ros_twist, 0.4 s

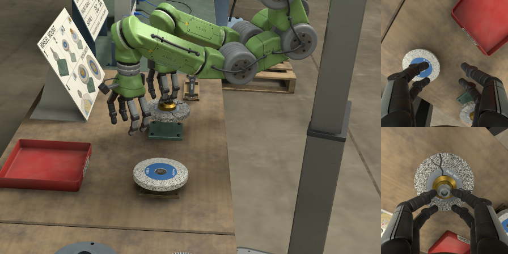R 402 101 134, -1 0 -100, -78 63 1, 28, tips 18 -22 147, 18 22 147, -18 22 147, -18 -21 146. L 398 393 173, 0 0 -100, 85 -53 0, 62, tips 18 39 147, 18 -39 147, -18 -39 147, -18 39 147. Base. Camera -144 1710 895, 24 -86 -45, -95 -29 6

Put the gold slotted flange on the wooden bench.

right_twist: {linear: {x: 0.015, y: -0.034, z: -0.001}, angular: {x: -0.01, y: -0.01, z: -2.13}}
right_gripper: {position: 0.028}
right_thumb: {thumb_x: 0.000, thumb_y: 0.000, thumb_z: 0.000}
right_index: {index_x: 0.000, index_y: 0.000, index_z: 0.000}
right_middle: {middle_x: 0.000, middle_y: 0.000, middle_z: 0.000}
right_ring: {ring_x: 0.000, ring_y: 0.000, ring_z: 0.000}
left_twist: {linear: {x: 0.000, y: 0.000, z: 0.000}, angular: {x: 0.00, y: 0.00, z: 0.00}}
left_gripper: {position: 0.062}
left_thumb: {thumb_x: 0.000, thumb_y: 0.000, thumb_z: 0.000}
left_index: {index_x: 0.000, index_y: 0.000, index_z: 0.000}
left_middle: {middle_x: 0.000, middle_y: 0.000, middle_z: 0.000}
left_ring: {ring_x: 0.000, ring_y: 0.000, ring_z: 0.000}
cmd_vel: {linear: {x: 0.000, y: 0.000}, angular: {z: 0.000}}
